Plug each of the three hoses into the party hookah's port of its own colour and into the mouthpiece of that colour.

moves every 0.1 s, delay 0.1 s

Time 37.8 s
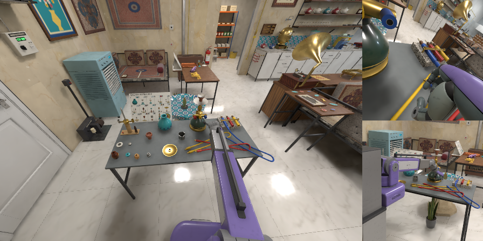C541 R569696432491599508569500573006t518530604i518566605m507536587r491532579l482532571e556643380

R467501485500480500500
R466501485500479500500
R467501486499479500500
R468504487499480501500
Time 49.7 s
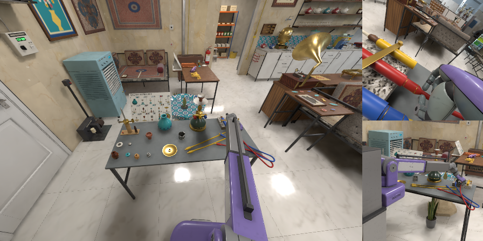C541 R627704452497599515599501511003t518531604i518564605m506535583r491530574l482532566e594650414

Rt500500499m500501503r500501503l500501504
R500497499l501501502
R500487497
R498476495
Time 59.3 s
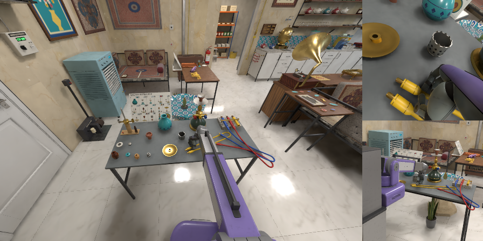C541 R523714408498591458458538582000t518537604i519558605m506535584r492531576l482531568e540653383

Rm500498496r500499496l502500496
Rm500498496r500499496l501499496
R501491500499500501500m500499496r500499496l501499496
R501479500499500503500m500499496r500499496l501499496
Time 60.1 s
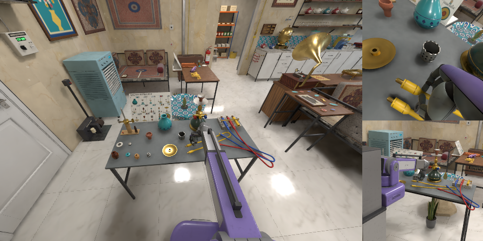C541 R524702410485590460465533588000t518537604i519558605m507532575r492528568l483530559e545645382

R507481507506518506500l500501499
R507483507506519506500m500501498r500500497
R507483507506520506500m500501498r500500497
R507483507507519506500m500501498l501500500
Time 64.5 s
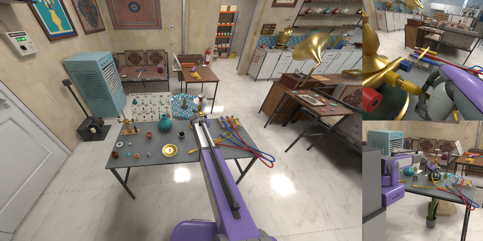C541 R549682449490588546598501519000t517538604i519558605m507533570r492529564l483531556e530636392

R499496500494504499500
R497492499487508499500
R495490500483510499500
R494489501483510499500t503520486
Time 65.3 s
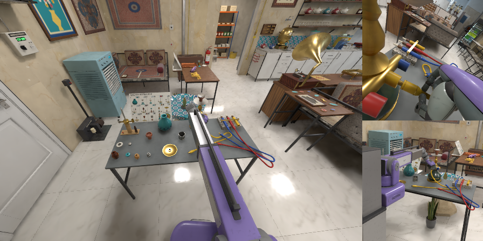C541 R546677448499599516600501499000t517538604i519558605m507533571r492529564l483531557e522626412

R499498507t503519486i505480483
R500498508i505479482
R500499508t503520485l501500500
R500499506i505478481m500500499
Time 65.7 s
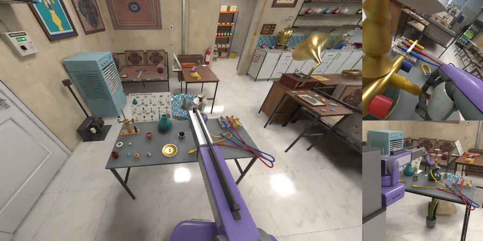C541 R545676450500599515600500498000t517538604i519558605m507533571r492529564l482531557e521627415

hold
Rt504521485
R501499502i505478481
R501499500
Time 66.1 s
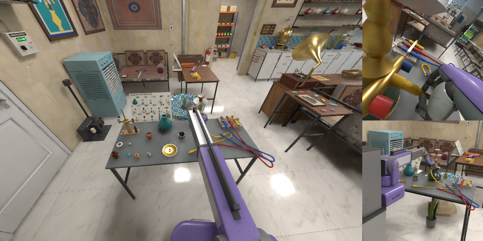C541 R545676450500599515600500498000t517538604i519558605m507533570r492529564l483530557e521627415

R501499498
R501499496
hold
R501499497499500500500
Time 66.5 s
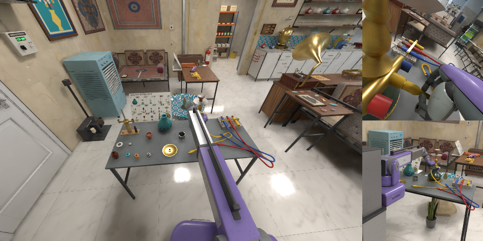C541 R545676449500599515600500498000t517538604i519558605m507533570r492529564l483530557e522626413

hold
hold
R501498498
R501498499
R501498500
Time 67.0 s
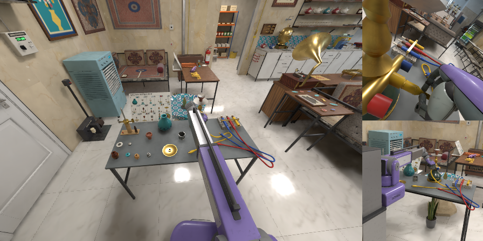C541 R545676449500599514600500498000t517538604i519558605m507533570r492529564l483530557e521626413

R501499500t503518486i505480483m500500501r499500500l500500501
Rt502509494i502490492m500501507r499501504l501499504
Rt501497499i500502498m500503514r499501506l500501508
Rt500492502i499507500m500502510r499502512l500502512
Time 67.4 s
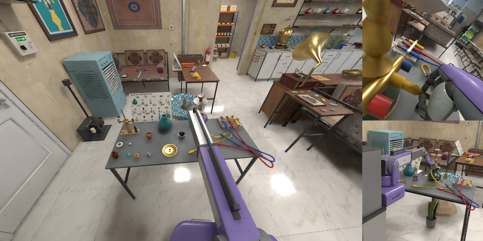C541 R545677449500599514600500498000t518537603i520559605m507534577r492529568l483530560e522626414

Rt500491502i498508500m500503508
Rm499502506r500502506
Rt500498499i499502500m500501503r500501502
Rt500501499m500500502l500501502
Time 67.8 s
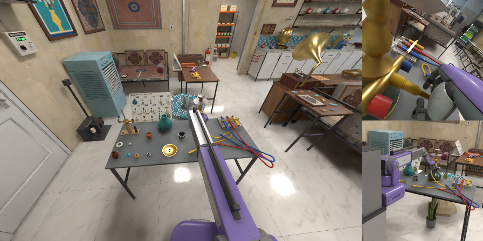C541 R545676449500599514600500498008t518529605i518566605m506536586r491531578l482532569e522626414

R501492498i500499500m500500501
R501481496
R504476490501497500500
R510480481501493500500
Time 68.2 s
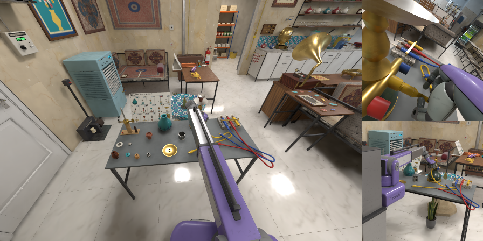C541 R546671448500599515600500499006t518530604i518565605m506536587r491532578l482532570e522622412

R517490470501488500500
R523501463502483500500
R526508458502480499500
R527511457502480499500
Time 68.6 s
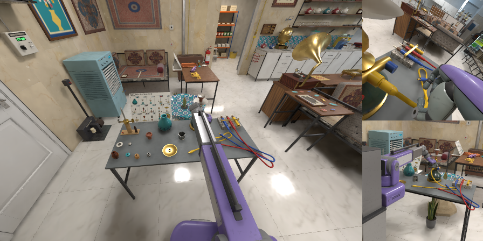C541 R554671435497599516598500521006t518530604i518565605m506536587r491532578l481532570e531622392

R526511458502480500500
R527512457503480500500
R528512459503480500500
R526513462503480500500
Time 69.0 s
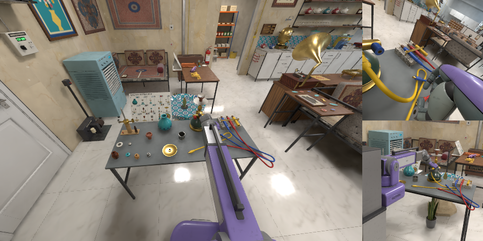C541 R564675419493598518588498547006t518530604i518565605m506536587r491532578l481532570e545626368

R526516469502480500500
R525518477502480500500
R524520487502481501500
R524523495502480501500
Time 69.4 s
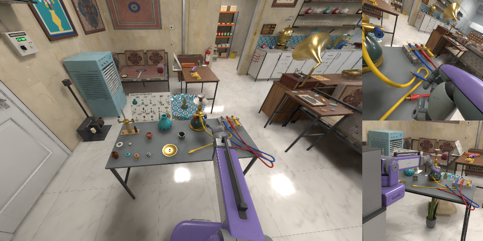C541 R573683410487598518572497569006t518530604i518565605m506536587r491532578l481532570e559633354

R524525501502480501500
R523526506502480501500
R523526508502480501500
R523527508502480501500
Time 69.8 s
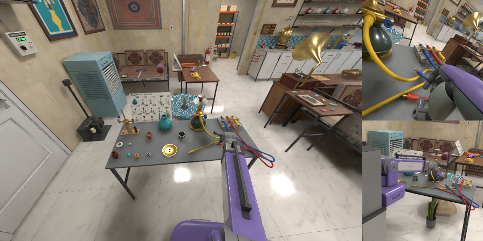C541 R582693411481597516551496586006t518530604i518565605m506536587r491532578l481532570e574642354

R523526508503480502500
R522527508502480502500
R520524508502482502500
R515518506501486501500
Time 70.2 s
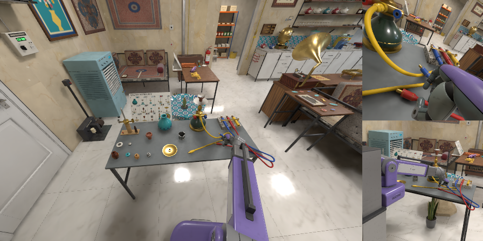C541 R590704415475596513527494596006t518530604i518565605m506536587r491532578l481532570e590652358

R509511503501491501500
R504505501
hold
hold
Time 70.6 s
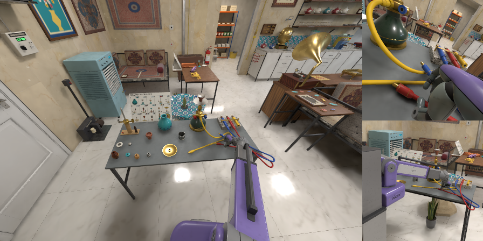C541 R592707415473596512519493598006t518530604i518565605m506536587r491532578l481532570e594655360

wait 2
R498503500497501498500
R496506501495502497500
R495510502494503496500
R495512502495504496500
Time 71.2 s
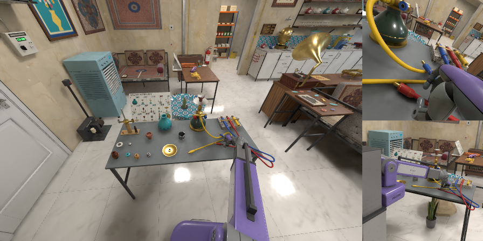C541 R591709416476597508521497598006t518530604i518565605m506536587r491532578l481532570e591655362

R497514501496503497500
R498513500
R500508499
hold
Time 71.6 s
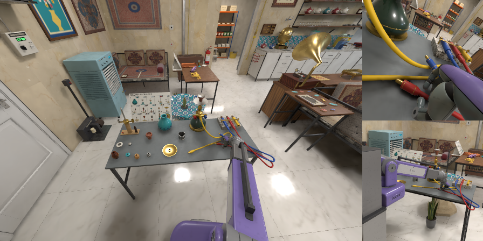C541 R591714416479598504524501597006t518530604i518565605m506536587r491532578l481532570e589659364

hold
Rt500501500i500498500
Rt500504500i501495500
hold
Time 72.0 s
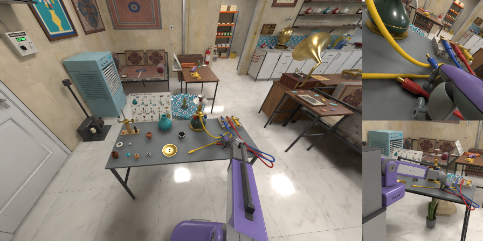C541 R590714416479598504524501597005t518530604i518565605m506536587r491532578l481532570e589659364

Rt500504500i501495499
Ri501495499
Rt500502499i501495498
Rt500502499i500495498
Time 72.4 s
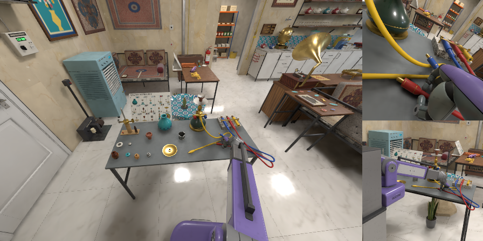C541 R591714416479598504524501597000t518535604i519559605m506536587r491532578l481532570e589659364

Rt500504500i500495498
hold
Rt501508496i502491494m500499498r500499498l501500499
Rt502516490i504484488m500498496r500499496l501499496
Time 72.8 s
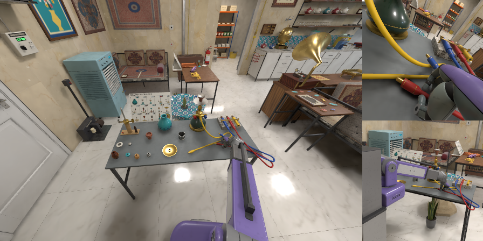C541 R591714416479598504524501597000t517535605i519559605m506536587r491532578l481532570e589659364

Rt503522484i505478481m500498496l502499496
Ri505479483m500498496r500499496l502499496
Rt503521486m500498496r500499496l502500496
R500493499500500501500m500498496r500499496l501499496
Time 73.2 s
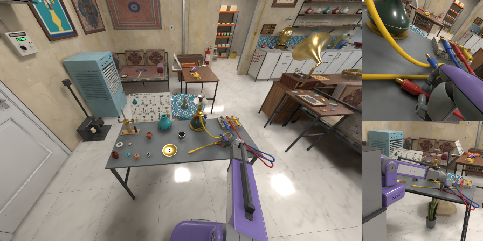C541 R591714416479598504524501597000t518537604i519558604m506534582r491530574l483531565e589659364

R500483499501500503500m500499496r500499496l501499496
R495472498502502505500t503521485m500499496r500499496l501499496
R484464496502505507500i505479482m500499496r500499496
R472461494503509509500m500499496r500499496l500500497
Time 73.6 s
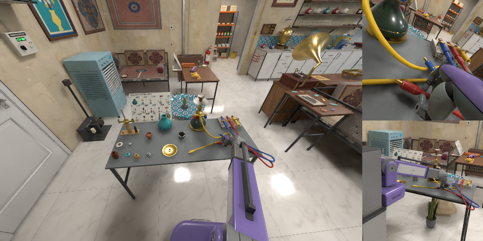C541 R589707416475597506525500597000t518537604i519558605m507532577r492529570l484530560e588651362

R462462493503512510500m500499496r500499496
R457464493504513510500r500500496
R456464494504515509500m500500497r500500496l500501499
R458467496504516508500
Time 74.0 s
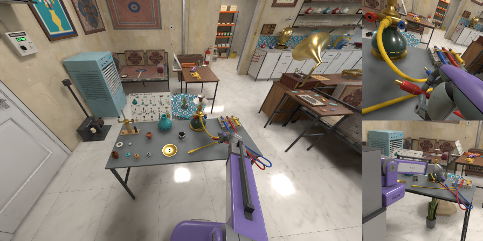C541 R574692414465592516541500591000t518537604i519558605m507531573r492528566l483530557e574641354

R460471500504518507500m500501498r500500497
R463476504504518506500m500501498
R465479507504519505500
R468482509503519504500
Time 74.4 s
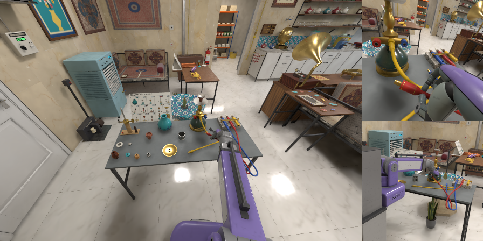C541 R558681415462588529561500579000t517537604i519558605m507532570r492528565l483531556e557635351

R469484510503520503500
R469485511503520502500
R470486511503520502500
R472489512503519500500
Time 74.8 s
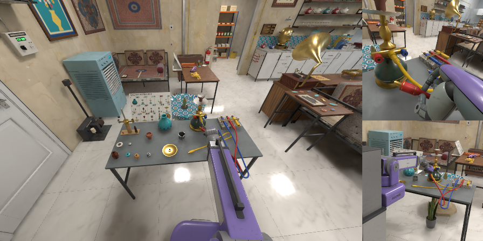C541 R546675419468585542580500560000t517537604i519558605m507532570r492528564l483531556e540631354

R476492513503519498500
R480496514503519495500
R485501514503518493500
R490506514502517490500
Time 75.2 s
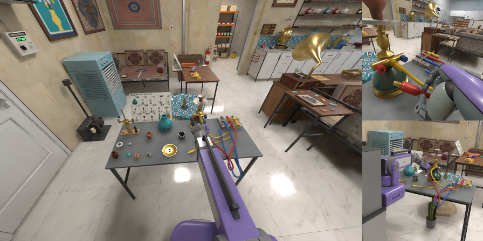C541 R538673425484584552593495537000t517537604i519558605m507532570r492528564l483531556e524632362

R495510514501516488500
R497512515501516486500
R499513515501515486500
R499514516500514486500
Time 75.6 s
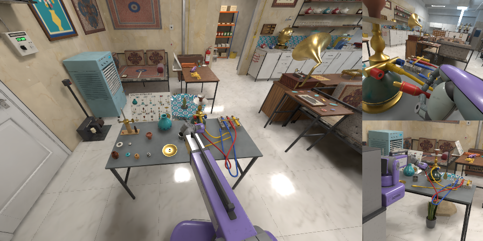C541 R536676431509583555596478517000t517537604i519558605m507532570r492528564l483531556e511640373

R499515518499514486500
R499513521499511489500
R498510524499506494500
R499506519
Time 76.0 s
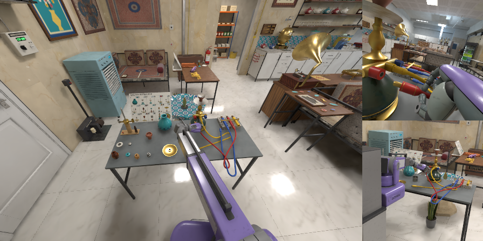C541 R536681438531580552593462502000t517537604i519558605m507532570r492528564l483531556e503649386

R500502510500501500500
R501499502500501500500
hold
R501499499
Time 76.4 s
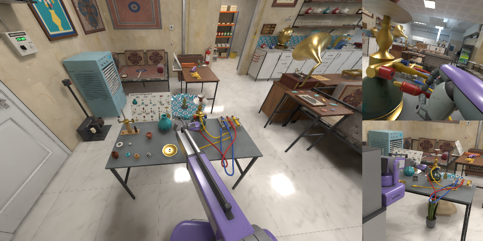C541 R536683442533579551592461501000t517537604i519558605m507532570r492528564l483531556e502650390

R502499499
R504496501
R506493502
R507492503
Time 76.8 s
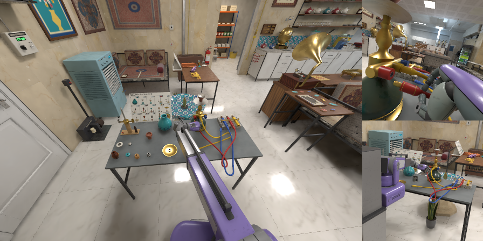C541 R537682443533579551592461501000t517537604i519558605m507532570r492528564l483531556e503649390

R507493503
R505495502
hold
hold
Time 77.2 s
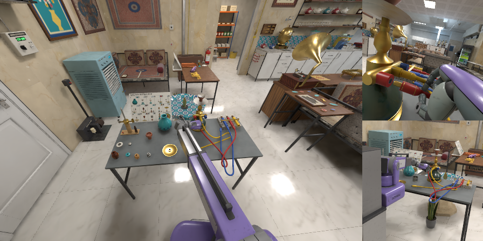C541 R539680444532580551592462501000t517537604i519558605m507532570r492528564l483531556e504648391

R500498503
R499497506
R499497508499501500500
R499498506
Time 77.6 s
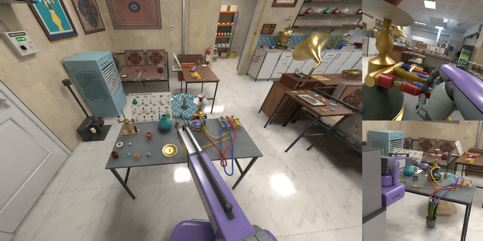C541 R538680446533580551592462501000t517537604i519558605m507532570r492528564l483531556e504648393

R500498504499501500500
hold
hold
hold
R497496501496505500500
